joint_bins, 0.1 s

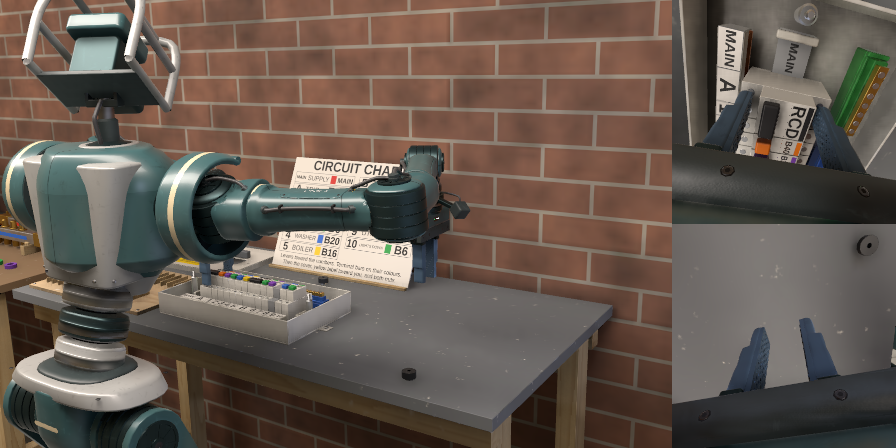R joints 118 83 -112 109 -85 94 -65, 381 -427 144, 0 0 -100, -100 0 0, 30. L joints 95 33 -102 119 -91 80 -6, 364 92 68, 0 1 -100, 100 -2 0, 58. Torso joints 406. Base. Camera -846 -1101 569, 79 57 -23, 57 -82 -3

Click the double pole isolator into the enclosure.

128 128 128 128 128 128 128 69 132 129 132 129 134 132 127 135 128 128 128 128
